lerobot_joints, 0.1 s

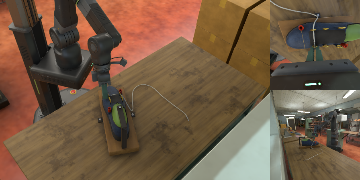R joints 32 22 98 -13 46 -52, 405 -333 96, 14 -27 -95, 44 -84 31, 6. Torso joints 378. Camera 699 -1028 946, -16 66 -74, 96 27 3
{"j1.pos": 32.1, "j2.pos": 21.7, "j3.pos": 97.6, "j4.pos": -12.7, "j5.pos": 45.6, "j6.pos": -52.3, "grip.pos": 6, "t1.pos": 378.4}

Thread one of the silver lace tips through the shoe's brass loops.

{"j1.pos": 32.2, "j2.pos": 21.7, "j3.pos": 97.5, "j4.pos": -12.6, "j5.pos": 45.7, "j6.pos": -52.4, "grip.pos": 0, "t1.pos": 378.4}
